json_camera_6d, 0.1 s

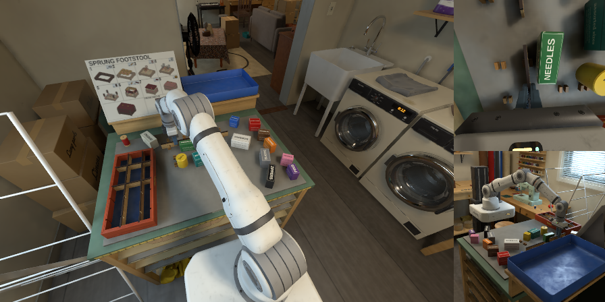R -274 -49 953, 0 68 74, 31 70 -64, 4. Base. Camera 715, 0 -68 -73
{"arm": {"position": [-0.274, -0.049, 0.953], "rotation": [0.950, -0.228, 0.215, 0.313, 0.699, -0.643], "gripper": 0.004}, "base": [0.000, 0.000, 0.000]}

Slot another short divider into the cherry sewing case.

{"arm": {"position": [-0.273, -0.062, 0.937], "rotation": [0.948, -0.231, 0.217, 0.317, 0.698, -0.642], "gripper": 0.000}, "base": [0.000, 0.000, 0.000]}
